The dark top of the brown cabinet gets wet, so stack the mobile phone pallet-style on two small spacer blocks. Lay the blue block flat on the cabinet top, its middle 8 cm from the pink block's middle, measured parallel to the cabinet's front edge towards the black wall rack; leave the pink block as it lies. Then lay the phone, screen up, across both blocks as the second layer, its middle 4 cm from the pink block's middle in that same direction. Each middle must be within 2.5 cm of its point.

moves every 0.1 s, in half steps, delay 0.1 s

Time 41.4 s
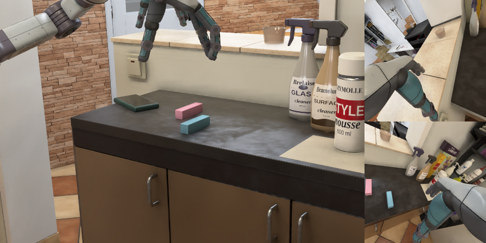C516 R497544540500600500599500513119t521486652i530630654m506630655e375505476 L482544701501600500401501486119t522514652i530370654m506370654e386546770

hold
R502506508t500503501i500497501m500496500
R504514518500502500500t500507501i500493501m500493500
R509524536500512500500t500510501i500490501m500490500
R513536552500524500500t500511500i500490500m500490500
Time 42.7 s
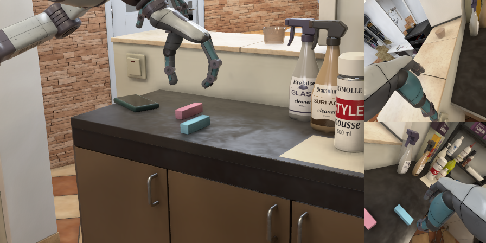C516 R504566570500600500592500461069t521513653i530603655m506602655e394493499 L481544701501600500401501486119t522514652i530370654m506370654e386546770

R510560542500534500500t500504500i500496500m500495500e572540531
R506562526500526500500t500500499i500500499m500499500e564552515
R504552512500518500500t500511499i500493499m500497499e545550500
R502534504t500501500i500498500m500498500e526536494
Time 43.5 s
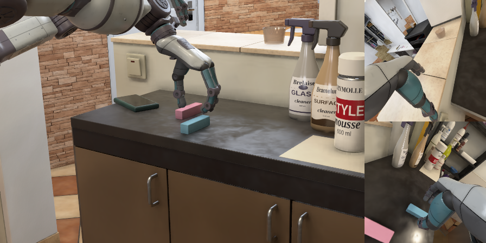C516 R506582578500600500580500440057t521519653i530597654m506597654e413507505 L481543701501600500401501486119t522514652i530370654m506370654e386546770

Rm500499500
hold
R499504498t500502500i500498500m500498500
R499518498t500505500i500495500m500495500
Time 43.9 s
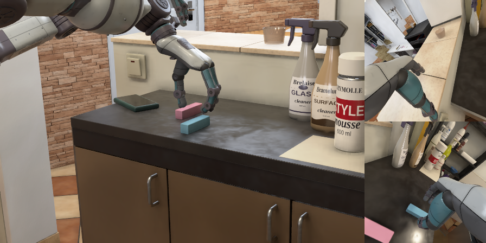C516 R506582578500600500580500440056t522520653i530596654m506596654e413507505 L482543701501600500401501486119t522514652i530370654m506370654e386546770

R499534498
R499542498500502500500t500504500i500496500m500495500
R501542497t499500500i500500501m499500500
R500532500t500507499i500496500m500498500
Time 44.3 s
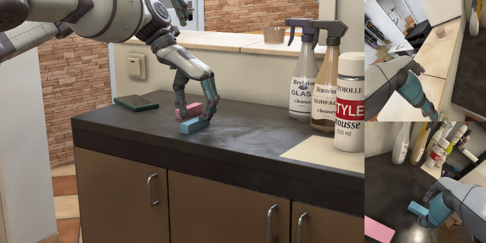C516 R506589578500600500579500439046t522524653i530591654m506590654e414509505 L482544701501600500401501486119t522514652i530370654m506370654e386546770

R498520501t500501500i500499500
R498508501t500503500i500497499
R500502500t500499500i501500500
Ri501500500
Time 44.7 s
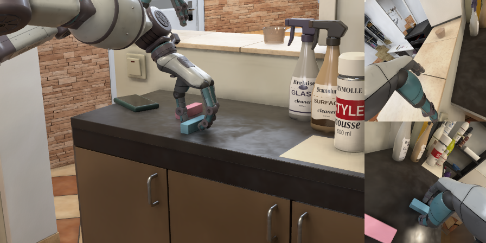C516 R505593578500600500579500439041t522527653i530589654m506589654e416510505 L481543701501600500401501486119t522514652i530370654m506370654e386546770

Ri500501500
Rt500501500i499499500m500498500
R500500500t500505500i499495500m500495500
R500502500t500508500i500492500m500492500
Rt500510500i500490500m500490500
Rt500510500i500490500m500490500
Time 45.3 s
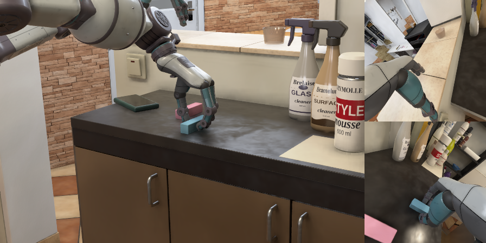C516 R505593578500600500579500439030t522533653i530583654m506583654e416510505 L481543701501600500401501486119t522514652i530370654m506370654e386546770

Rt500504500i500495500m500495500
Rt500499500i500500499m500500499
Rt500504499i500498499m500499499
Rt501509497i500495498m500498498
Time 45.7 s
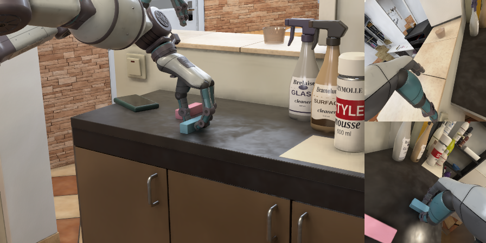C516 R505593578500600500579500439023t522535653i530579654m506578654e416510505 L481543701501600500401501486119t522514652i530370654m506370654e386546770

R500498500t501511497i500493499m500497499
R500488500t501511497i500492498m500496499
R501472502
R504452509
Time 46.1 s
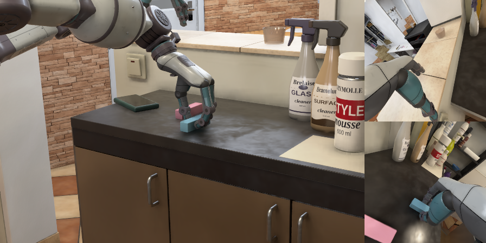C516 R506591578500600500579500439020t522537653i530578654m506578654e415510505 L482544701501600500401501486119t522514652i530370654m506370654e386546770

R513440522i500493498m500496499e504488516
R530452550e534516528
R542476571e560540544
R547500577e563544554
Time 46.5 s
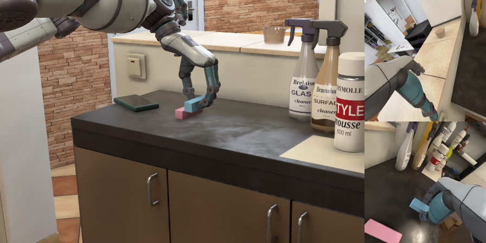C516 R509580585500600500579500439020t522537653i530578654m506578655e418509509 L481543701501600500401501486119t522514652i530370654m506370654e386546770

R544514570e557544552
R529526548e540536536
R516532528 L497496499
R505530511
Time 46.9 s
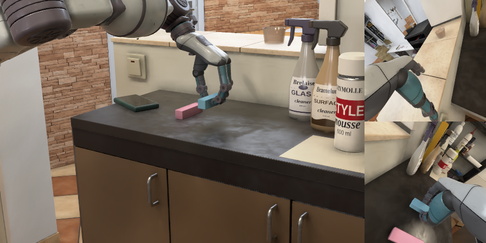C516 R517584597499600499579500439020t522537653i530578654m506578655e429518519 L482544701501600500401501486119t522514652i530370654m506370654e386546770

R502522504
hold
hold
hold
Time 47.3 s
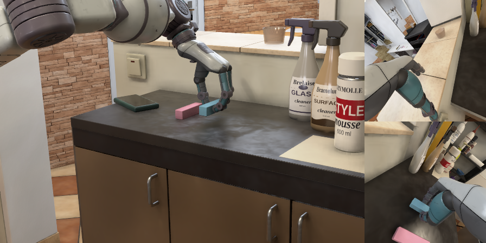C516 R518588598500600500579500439020t522537653i530578654m506578655e431520521 L482543701501600500401501486119t522514652i530370654m506370654e386546770

L500500500
hold
R500506500502498499500
R500516500500496500500
R499520498500494500500
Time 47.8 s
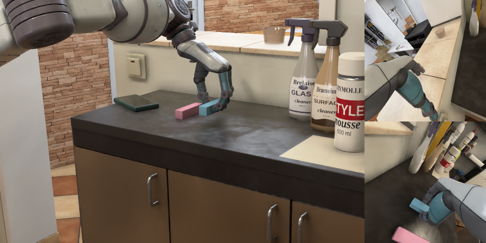C516 R518588598500600500580500440020t522537653i530578654m506578655e431520520 L482543701501600500401501486119t522514652i530370654m506370654e386546770

R499520498
R499516498500496500500
R498512501500498500500
hold
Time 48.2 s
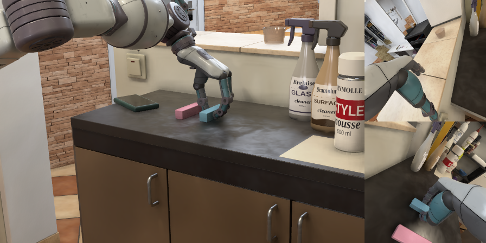C516 R518592598500600500582500442020t522537653i530578654m506578655e431521519 L482543701501600500401501486119t522514652i530370654m506370654e386546770

R500502500
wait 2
Rt500510497
R500502500t500505499i500497499m500498499
Rt501500500i500501500m500501500
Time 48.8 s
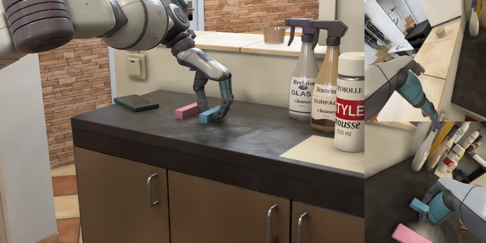C516 R518593598500600500582500442020t522537653i530578654m506578655e431522519 L482543701501600500401501486119t522514652i530370654m506370654e386546770

R500502500t500499500
Ri500501500m500501500
Rt500499500i500501500m500501500
Rt500499500i500502500m500502500
Rt500495500i500506500m500506500
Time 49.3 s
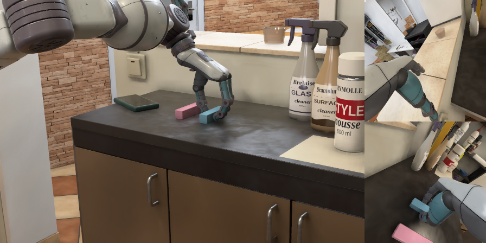C516 R518593598500600500582500442024t522535653i530580655m506580655e431522519 L482543701501600500401501486119t522514652i530370654m506370654e386546770

Rt500491500i500509500m500510500
Rt500489500i500511500m500511500
Rt500492500i500508500m500509500
hold
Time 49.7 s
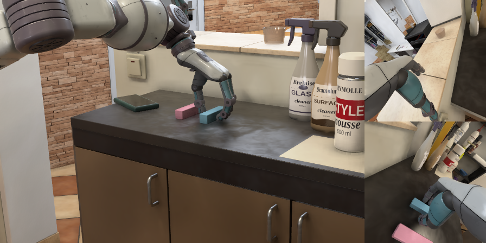C516 R518593598500600500582500442045t522525653i530591655m506591655e431522519 L482543701501600500401501486119t522514652i530370654m506370654e386546770

R500496500t499500500i499500500m501500500
R500484500t500498500i500502500m500502500
R497464504t500494500i500506500m500505500
R491440509500496500500t500491500i500509500m500509500
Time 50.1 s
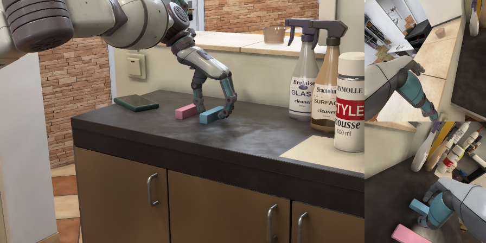C516 R518591598500600500582500443051t521522653i530594655m506594655e431521519 L482544701501600500401501486119t522514652i530370654m506370654e386546770

R478432518500488500500t500489500i500511500m500510500e484476495
R460448531500476500500t500489500i500511500m500511500e484484486
R446474540500468500500t500488500i500511500m500511500
R443488547500464500500t500489500i500511500m500511500
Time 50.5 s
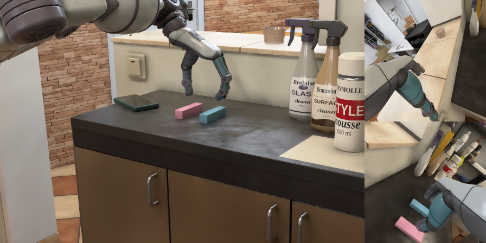C516 R511579603500600500588500453078t521509653i530607655m506607655e428517517 L482543701501600500401501486119t522514652i530370654m506370654e386546770

R442498545500464500500t500489500i500511500m500511500
R443502547501464502500t500489500i500510500m500511500
R443500547501464502500
R443500547501466502500e496506487
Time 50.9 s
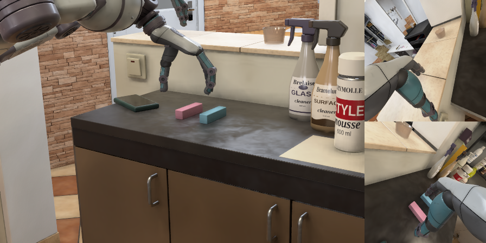C516 R499579613500600500598499478107t521495653i530622655m506622655e425515514 L482543701501600500401501486119t522514652i530370654m506370654e386546770

R442500545501466502500e498510487
R443502547501464502500 L500500500
R443500547501464502500
R443500547503464501500
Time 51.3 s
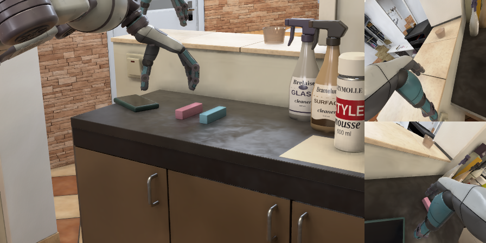C516 R487579623500600499600500504110t521493653i530623655m506623655e424516512 L482543701501600500401501486119t522514652i530370654m506370654e386546770

R443500547503464501500
R442500545501464502500e504508498
R443500547500466500500e505506502
R443504547501466502500e506506504
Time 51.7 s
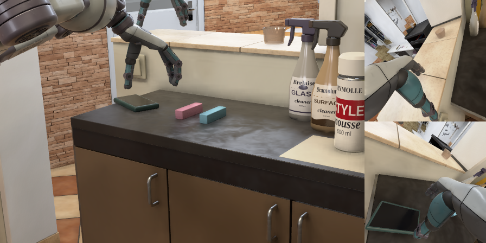C516 R474578633500600499595500530110t521493653i530623655m506623655e424516511 L482543701501600500401501486119t522514652i530370654m506370654e386546770

R446508545501468502500e508506507
R453516537501474502500e511510508
R467522528501484502500
R484524513
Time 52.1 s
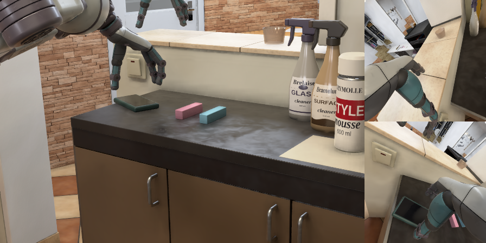C516 R463581641500600499587500550110t521493653i530623655m506623655e426517513 L482543701501600500401501486119t522514652i530370654m506370654e386546770

R497520504501498502500
R500510500
hold
hold
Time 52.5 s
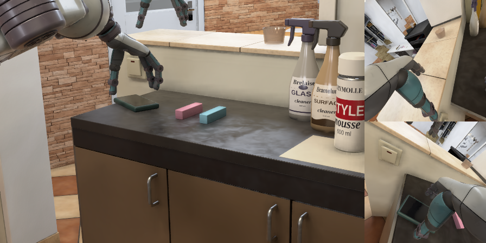C516 R462584642500600500586500551110t521493653i530623655m506623655e427518514 L482544701501600500401501486119t522514652i530370654m506370654e386546770

R504514500t500502500i500499500
R509528500t500505500i500496500m500496500
R508536498t500506500i500496500
R504536500t500505500i500496500m500496500
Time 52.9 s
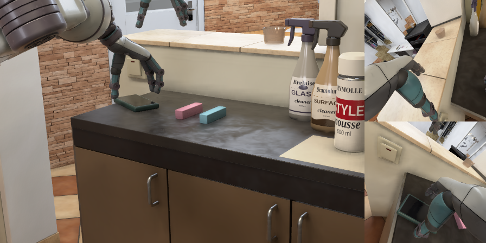C516 R463588642500600500586501551104t521496653i530620655m506621655e428519514 L482543701501600500401501486119t522514652i530370654m506370654e386546770

R500528500i500496500m500496500e508516498
R498518501t500503500i500499500m500499500e506514499
Rt500507501i500497501m500498500
R500502500t500500501i500499500m500498500
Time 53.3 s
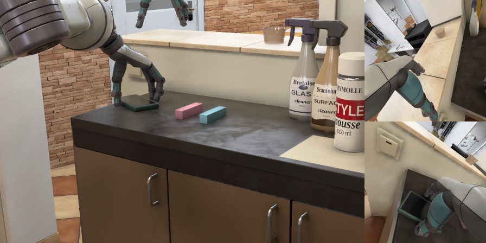C516 R463593642500600500586500551096t521501653i530617655m506618655e429522514 L482544701501600500401501486119t522514652i530370654m506370654e386546770

Rt500498500
hold
Rm500499500
Rt500503500i500497500m500496500
R500502500t500506500i500493500m500492500
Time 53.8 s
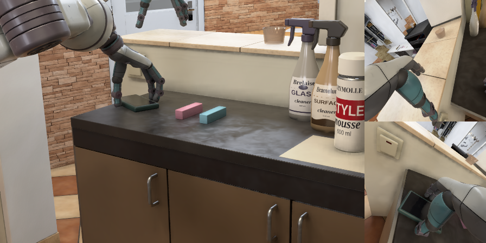C516 R463593642500600500586500551095t521500653i530615655m506616655e429522514 L482543701501600500401501486119t522514652i530370654m506370654e386547770

Rt500509500i500491500m500490500
Rt500510500i500490500m500489500
Rt500509500i500496500m500495500
Rt500499500i500501500m500500499
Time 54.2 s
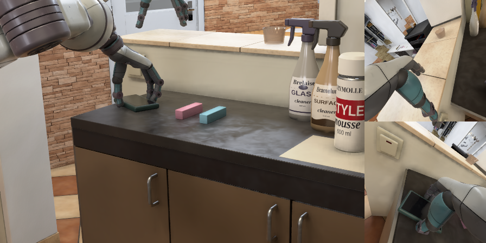C516 R463593642500600500586500551077t521508653i530606655m506606655e429523514 L482543701501600500401501486119t522514652i530370654m506370654e386547770

Rt500505500i500497500m500498499
Rt500511500i500492500m500495499
Rt500516499i500489499m500494499
hold
R500498500t501517499i500489499m500492499
R500486500
